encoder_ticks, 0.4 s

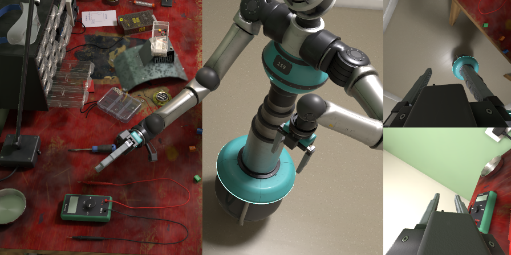R joints 36 3 -8 57 -30 4 102, 709 -142 164, 99 13 10, 15 -42 -90, 38. L joints 99 65 -80 120 103 -104 57, 331 230 246, 0 0 -100, 0 -100 0, 80. Torso joints 194. Camera 1071 483 1274, -47 -39 -79, -72 69 8
2460,2082,1959,2695,1704,2094,3206,38,3172,2790,1143,3412,3218,867,2692,80,194

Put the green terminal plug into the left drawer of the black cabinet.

2552,2258,1574,2766,1881,1883,3277,38,3173,2790,1143,3412,3218,867,2692,80,194
